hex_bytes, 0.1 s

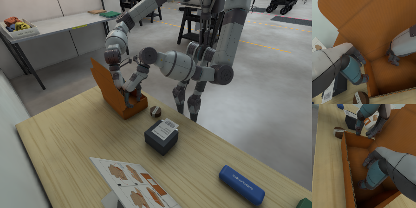R -225 619 760, 4 100 -1, 10 -1 -99, 61, tips 21 18 154, 30 99 155, 5 100 155. L -132 546 632, 3 100 -5, 66 2 75, 41, tips 19 -27 152, 29 -90 155, 6 -88 154. Base. Camera 643, -1 67 74, 100 2 0

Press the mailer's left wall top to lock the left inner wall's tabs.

8008008008008008007208008008008008008008008008008077FC7D8800800800B207F381F80A8007E78058017F17FF800800800
